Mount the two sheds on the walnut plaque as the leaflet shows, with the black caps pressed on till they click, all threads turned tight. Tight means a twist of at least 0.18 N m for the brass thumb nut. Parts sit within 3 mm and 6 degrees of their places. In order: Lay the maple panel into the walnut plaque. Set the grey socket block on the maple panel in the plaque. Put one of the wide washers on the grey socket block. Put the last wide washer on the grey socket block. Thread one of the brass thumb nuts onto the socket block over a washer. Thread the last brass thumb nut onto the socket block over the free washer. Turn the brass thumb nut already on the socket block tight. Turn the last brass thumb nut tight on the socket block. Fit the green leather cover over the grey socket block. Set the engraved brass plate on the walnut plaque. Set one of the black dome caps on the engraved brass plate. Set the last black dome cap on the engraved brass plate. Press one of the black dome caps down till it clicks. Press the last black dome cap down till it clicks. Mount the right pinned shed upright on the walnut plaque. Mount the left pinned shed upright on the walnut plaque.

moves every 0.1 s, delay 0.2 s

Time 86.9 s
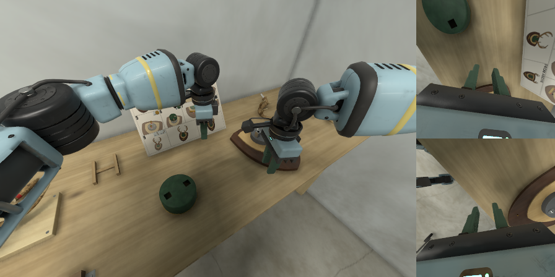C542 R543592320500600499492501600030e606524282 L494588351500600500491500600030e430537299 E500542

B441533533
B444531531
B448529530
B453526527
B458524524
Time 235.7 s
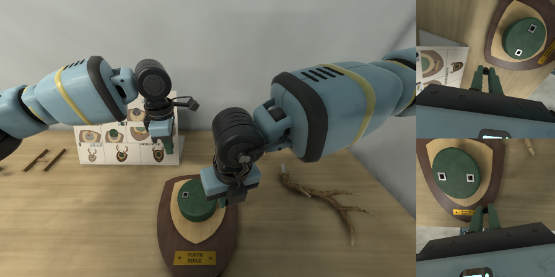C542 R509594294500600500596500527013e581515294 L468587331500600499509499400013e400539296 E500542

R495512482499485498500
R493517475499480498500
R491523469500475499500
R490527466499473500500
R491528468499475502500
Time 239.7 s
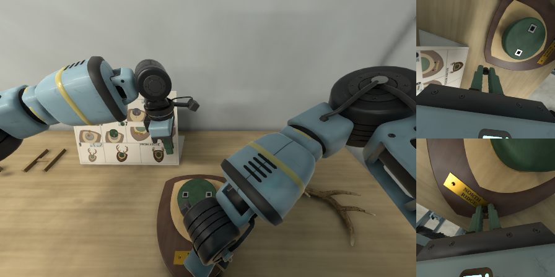C542 R499622272500600500559500580015e559532302 L468587331500600499509499400013e400539296 E500542

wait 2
R500499500
R500497500
R501493500
R501490500
R500490499
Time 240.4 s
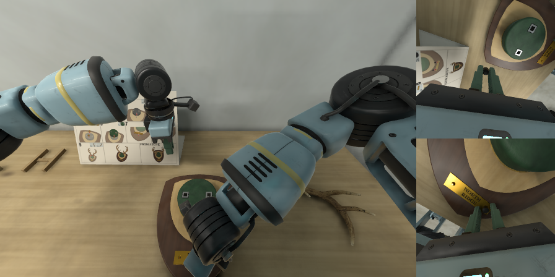C542 R499621271500600500559500580022e560531302 L468587331500600499509499400013e400539296 E500542

R500493499499500500500
hold
R500499500
hold
hold
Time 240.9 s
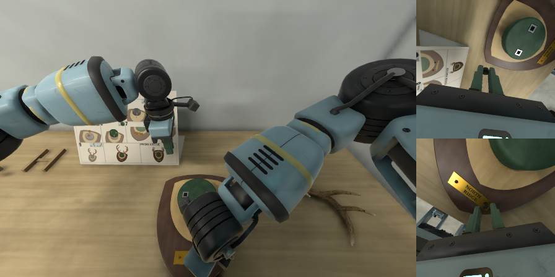C542 R499618271500600499560500580022e561529302 L468587331500600499509499400013e400539296 E500542

R500500500500500500478
hold
hold
hold
hold
hold
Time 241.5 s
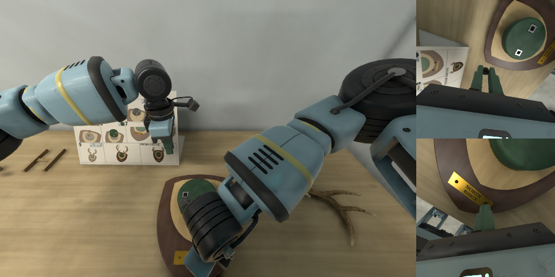C542 R499618271500600499560500580000e561529302 L468587331500600499509499400013e400539296 E500542

R500501500
R500504500
R500506500501500500500
R500507500
R500508500
R501511500
R501514500e495506501
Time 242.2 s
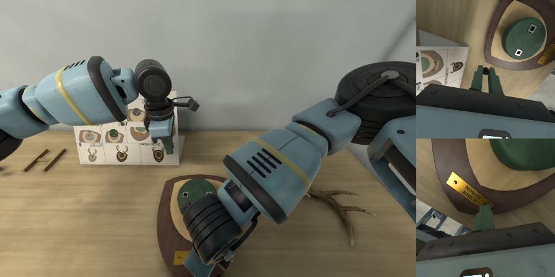C542 R499620272500600501559500580000e560530302 L468587331500600499509499400013e400539296 E500542

R501515500
R501517500
hold
hold
hold
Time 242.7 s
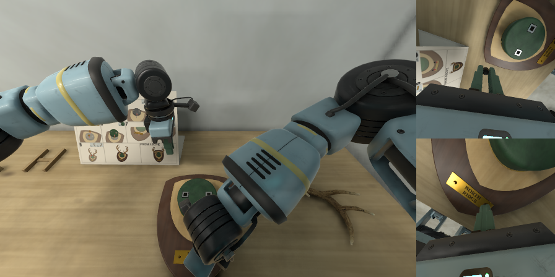C542 R499620272500600501559499580000e560530302 L468587331500600499509499400013e399540296 E500542

hold
R501515500 L500501496500495500500
R501511500 L501504488500488500500
R501504500498500499500 L503509478500479500500
R501495500 L504513469500472500500
R504483503 L506516461500466500500
R508471505 L508518455500461499500e494505497
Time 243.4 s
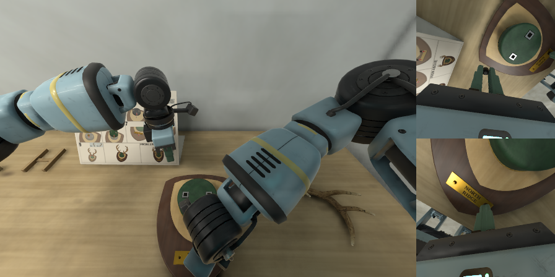C542 R499619271501600499559500580000e561529302 L469591322500600500537500407013e397541294 E500542

R514467509 L509521453500460499500e496504498
R520466514 L508522454499461500500
R527467520499500500500 L509523454499461500500
R533471524 L510525453499461500500
R539476527 L510525454500462499500
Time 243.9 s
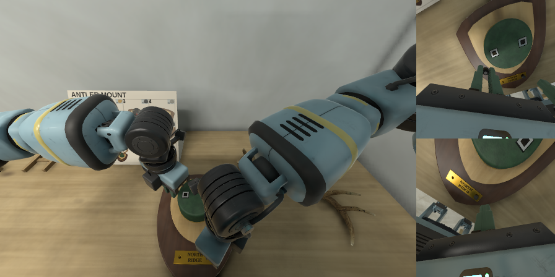C542 R508602278500600499559501580000e577520297 L474602297500600500589500454013e396545294 E500542

R542484528e551496478 L509525457500465499500
R541492528 L508524464499471500500e516516507
R536499526 L506521473499478500500e515514505
R528503521 L504516484500486500500
R520506514 L502512492
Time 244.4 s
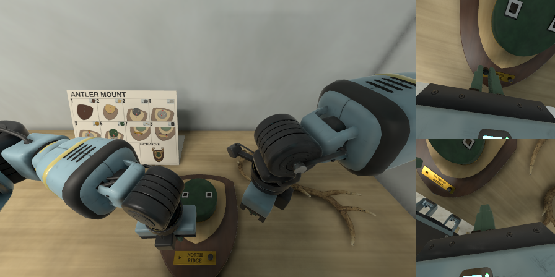C542 R530595293500600499559501580000e602519286 L478615275500600500599500512013e403553298 E500542

R511505508 L500506498500498500500
R504503504
hold
hold
hold
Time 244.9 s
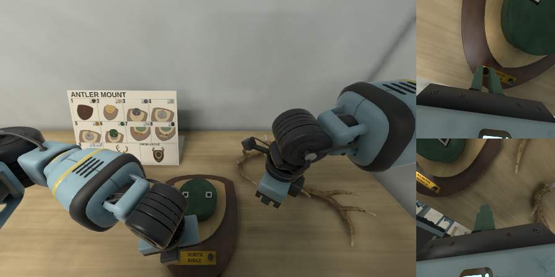C542 R535596296501600499559501580000e607521284 L478617274500600500599500515013e405556298 E500542

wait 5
L501501499
L501502497
L501503494
L501504493
L501505493
L501506493499500500500
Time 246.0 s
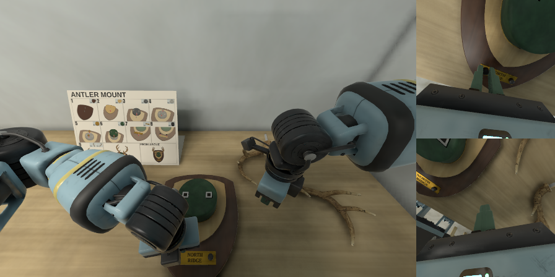C542 R535596296501600499559501580000e607521284 L479618273500600500599500515013e406557298 E500542

L501507495
L500507497
L500506499
L500505500
L500504500
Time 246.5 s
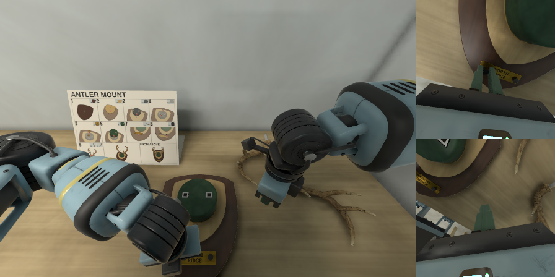C542 R535596296501600499559501580000e607521284 L479621270500600499599500515013e407560298 E500542

L500504500
hold
L500502499
hold
hold
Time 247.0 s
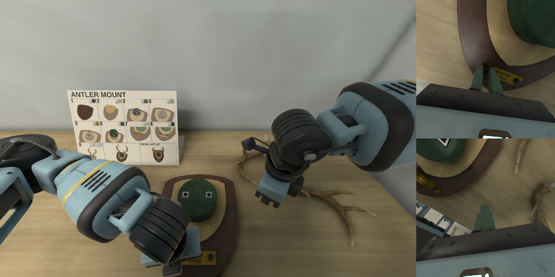C542 R535596296501600499559501580000e607521284 L479623270500600500599500515013e407561298 E500542

L500502500500500500510
L500502500500500500509
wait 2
L501499500
L501498500
L500495500
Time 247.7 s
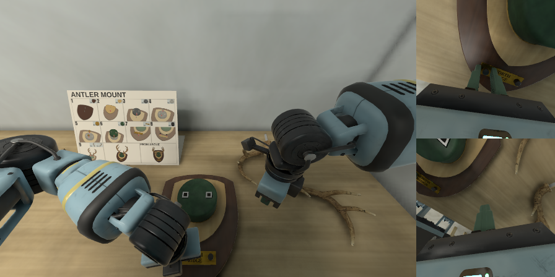C542 R535596296501600499559501580000e607521284 L479623270500600500599500515022e407561298 E500542

L499491499
L499490500
L500492500
L500495500
L500497500
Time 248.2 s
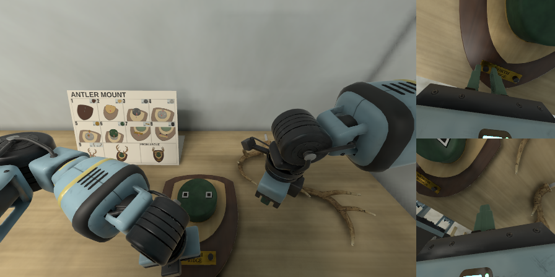C542 R535596296501600499559501580000e607521284 L479620270500600500599500515022e407559298 E500542

hold
hold
hold
L500501500500500500478
hold
hold
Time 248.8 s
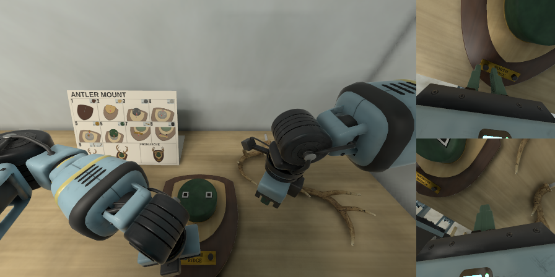C542 R535596296501600499559501580000e607521284 L479618270500600500599500515022e407558298 E500542

hold
hold
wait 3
L500502500
L500505501
L500507501
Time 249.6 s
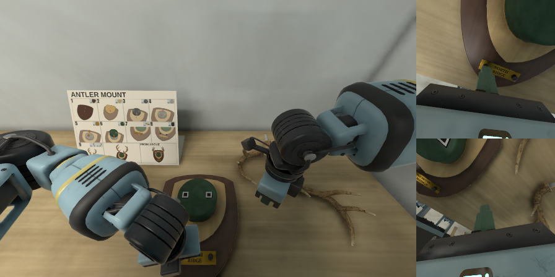C542 R535596296501600499559501580000e607521284 L479619270500600500599500515000e407559298 E500542

L500508500
L500511500
L500514500e500505500
L500516500
L499518501
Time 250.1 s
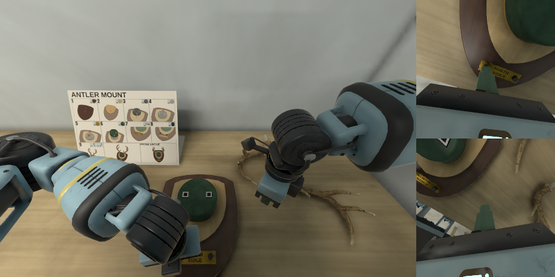C542 R535596296501600499559501580000e607522285 L479620271500600500599500515000e407559299 E500542

L499519501
hold
hold
hold
R506500503500499500540 L499517501
R513500505500498500540 L499513501
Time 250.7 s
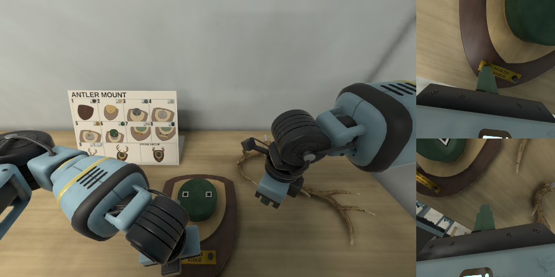C542 R535596296501600499559501580000e607522285 L479620271500600501599500515000e407559299 E500542

R522502509500497500540 L499506501
R530503513501496500532 L499498501
R539505516501494501500 L499490501
R544506518500494501500e530513474 L500482500
R546509519500494500500e526512475 L500483499
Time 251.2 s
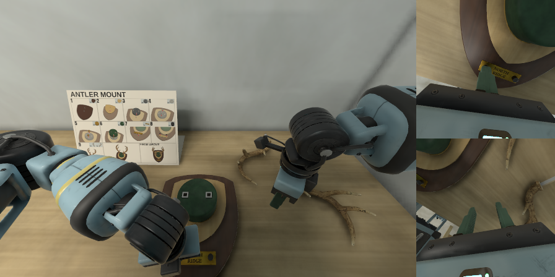C542 R548597301500600500554500584048e619526276 L479618270500600500599500515000e407557298 E500542

R546510520500494500500e522512477 L500488500
R545512521500495500500e519513478 L500495500499500500500
R544511522501495500500e516512480
R545512522501495500500e512511484 L500500500
R543512521501496500500
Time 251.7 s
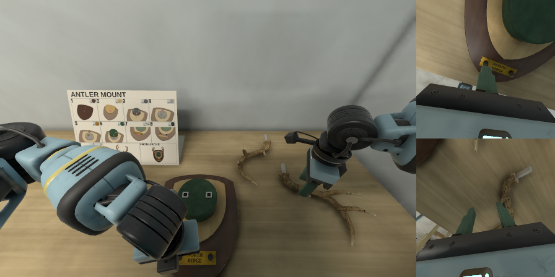C542 R572603312499600500545501589048e630533263 L479613270500600499599500515000e407554299 E500542

R538511520501496500500
R532510517500497499500
R523507512500498499500
R515505508
R507502504
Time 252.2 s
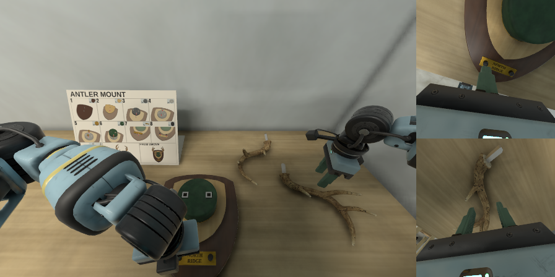C542 R591608320500600500539500592048e634537258 L479612270500600499599500515000e407554299 E500542

R502501501500499500500
hold
hold
hold
R500503499
R500508498
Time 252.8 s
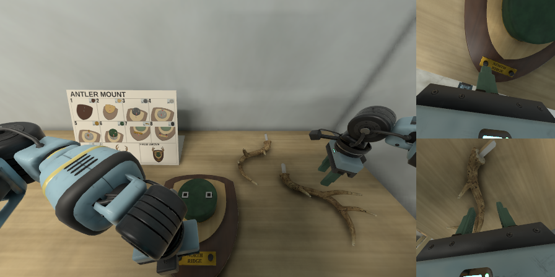C542 R593608322500600500538500592048e634537258 L479612270500600499599500515000e407554299 E500542

R500514495
R500519493
R499523492e501504499
R500525492
R500524493500499500500
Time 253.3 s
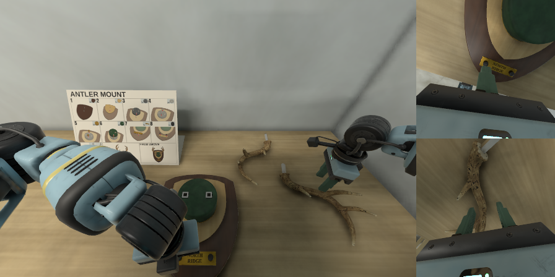C542 R593616319500600500538500592048e634539258 L479612270500600499599500515000e407554299 E500542

R500521494
R500516497
R500511499
R500507500
R500505500
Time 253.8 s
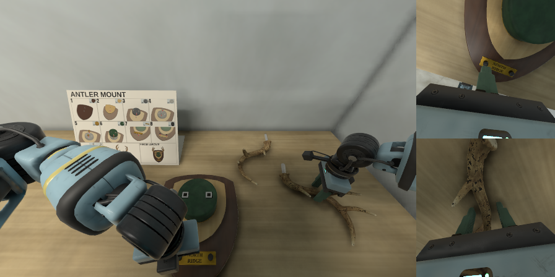C542 R593626317500600500537500593048e634543259 L479612270500600499599500515000e407554299 E500542

hold
hold
hold
R500500500500500500460 L501497502500499499540
R500500500500500500460 L502493505499498497540
R500500500500500500460 L504489510498496495540
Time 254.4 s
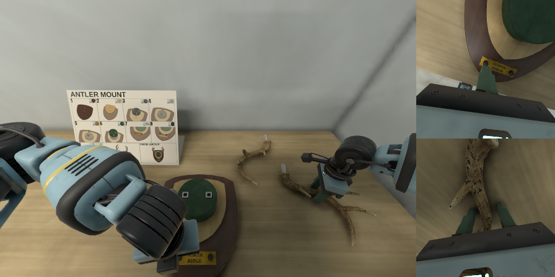C542 R593628317500600500537500593047e634543259 L479612270500600499599500515000e406554299 E500542

L505485514498495493531
R500499501 L507480517498494491500
R500496501 L508477519498492490500
R499489500 L508476520498492489500
R499483499 L508475521498492489500
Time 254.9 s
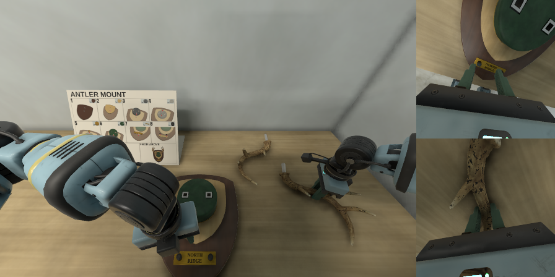C542 R593628317500600500537500593022e634543259 L482604277513599497596489524044e398551295 E500542

R496475499499498501500 L508475520498492489500e485493492
R491470499498496503500 L508475521498492489500
R481467498496493508500 L508475522499492488500
R471467496493489513500 L508475522499493488500
R460467496491484518500e494491510 L508475521499493489500
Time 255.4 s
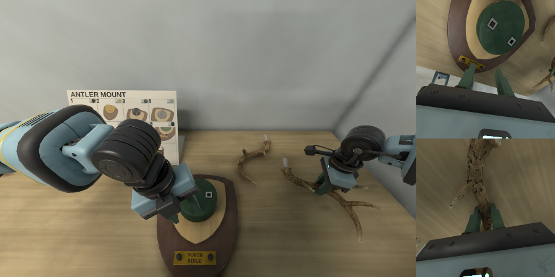C542 R590616316497600498534503594022e635540257 L486591288533594496587471539044e390549291 E500542

R452468495491481523500e491492515 L508475522500492489500
R449468497492481526500e489496518 L508475522501492489500
R449467499493481528500e488502520 L508475522501492488500
R449465503496482531500e488504519 L508473522501492488500
R451466506499485532500 L507475522501492489500
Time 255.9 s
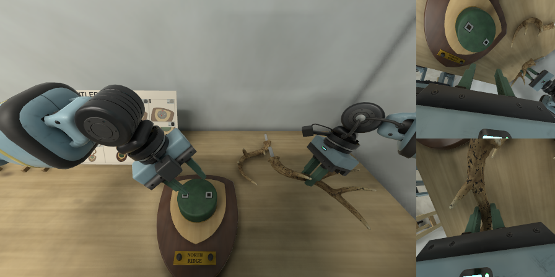C542 R564597314459588475492524597022e630537265 L491576301554584503571452552044e387548289 E500542

R453463510502487533500 L508474523502492489500
R455463511504489534500 L508475522502492489500
R458462515506492535500 L507474522502492489500
R461461518507494535500e487517516 L507473522502492489500
R465461521509497534500e486518515 L507474523503493489500e500497500
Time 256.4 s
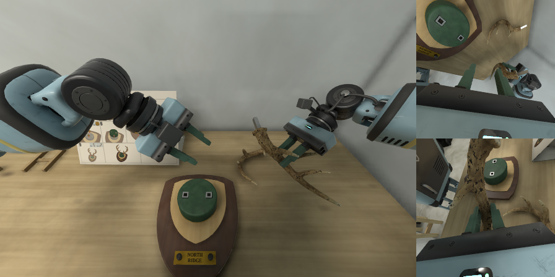C542 R542580319426557464461507592022e623544275 L495564312567573513554440559044e386548288 E500542

R467461523510501534500e486521514 L507474523504492489500
R471462525511504534500e486523512 L507473523504492489500
R475464528512507533500e484526513 L507474523504492489500
R480464532512510532500e483527511 L506472523504492489500
R484468534512513531500e481529511 L505473523504492489500
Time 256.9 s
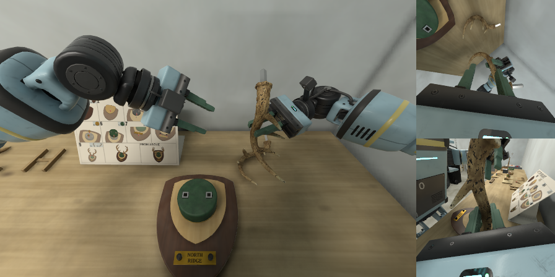C542 R524559331405508470469466589022e615555283 L499549325578557527531428562044e387546289 E500542

R489471537512516530500e479531509 L506474522505492489500
R493474538511518529500e476531509 L506474522505492490500
R497478536510518526500 L508476522505493491500
R500483533508517521500 L510481522504494492500
R501488526506514516500 L515488520503495494500
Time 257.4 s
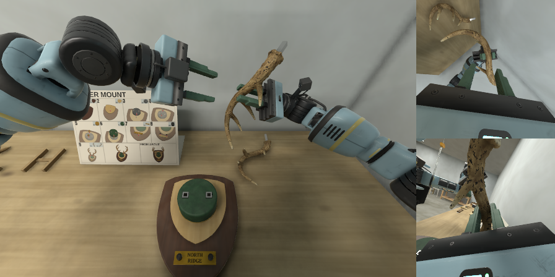C542 R518543350409459492519442579022e603571288 L502535337582539543508419558044e391546291 E500542

R501492517504509510500 L518496519503497496500
R501496508502505505500 L520502516502498498500
R500498502 L519505513
L514504509
L509503505
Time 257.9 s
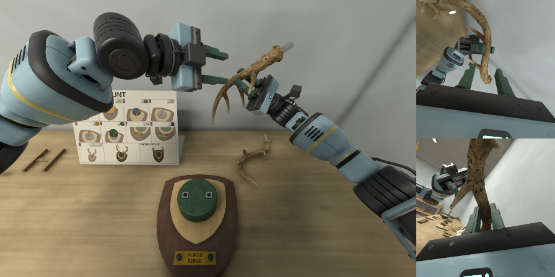C542 R518539361419441504545442568022e596577289 L511532347581530550498416554044e400547296 E500542

L504502502
hold
L500500500
hold
hold
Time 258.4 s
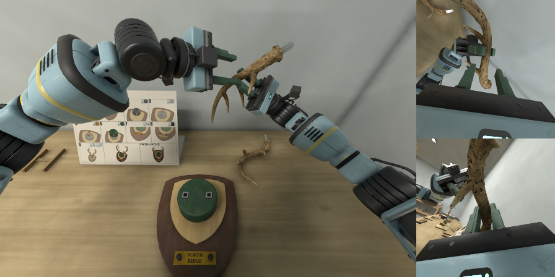C542 R518538360419441504545442568022e596577289 L514533349581530550497416554044e403547297 E500542

L503501501
L507503503499500500500e505498502
L511505506498499500500e510498504
L514505508e514499505
L517507508499499500500e515501505
L517507509499499500500
L515506508499499500500
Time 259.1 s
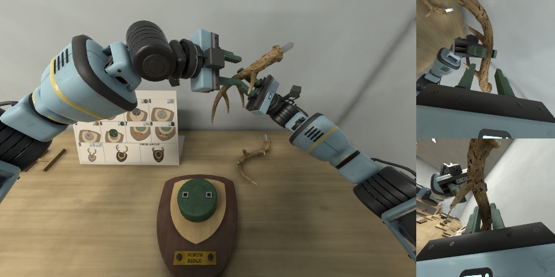C542 R518538360419441503545442568022e596577289 L520535352581531550497417556044e409547300 E500542

L511504507
L508503505
L505502503
hold
hold
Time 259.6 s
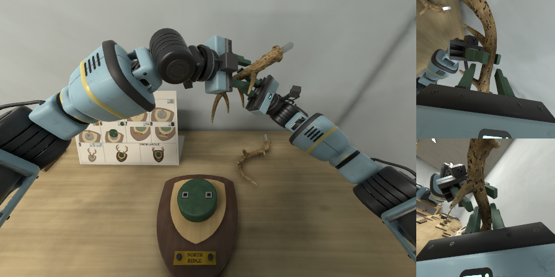C542 R518538360419441504545442568022e596577289 L526538355580531551496418557044e415548301 E500542

L500500500
hold
L500500500500500500460
L500500500500500500460
L500500500500500500460
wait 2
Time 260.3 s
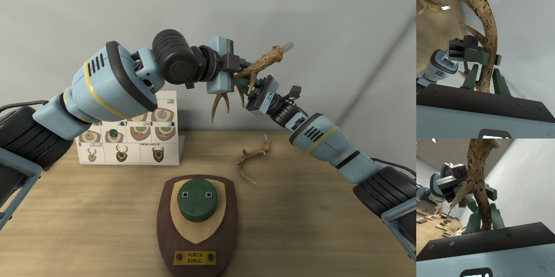C542 R518539360419441503545442568022e596577289 L526538356580531551496418557023e415548301 E500542

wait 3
R500499500499500500526
hold
R500500500500500500500
hold
R500501500
